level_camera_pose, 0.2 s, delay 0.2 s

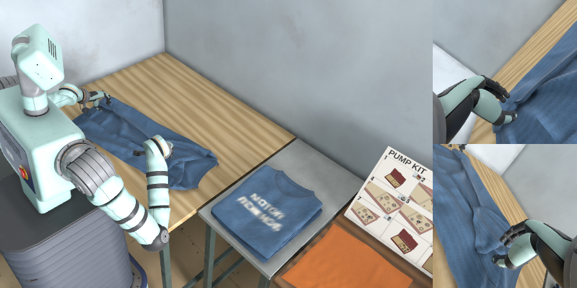R -139 1086 1034, 2 100 9, 27 -9 96, 28, tips 13 19 104, 18 60 105, 3 60 105. L -443 1106 1365, 20 95 23, -61 31 -73, 28, tips 12 -19 104, 18 -59 105, 4 -59 105. Base. Camera 1174, 3 69 72, 100 -5 0
R465771509502600509527491596028t500500500i500500500m500500500 L389776591520595523439531427028t500500500i500500500m500500500 B500500500

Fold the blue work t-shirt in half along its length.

R468765507502600507534493594028 L389770590515597518437523425028
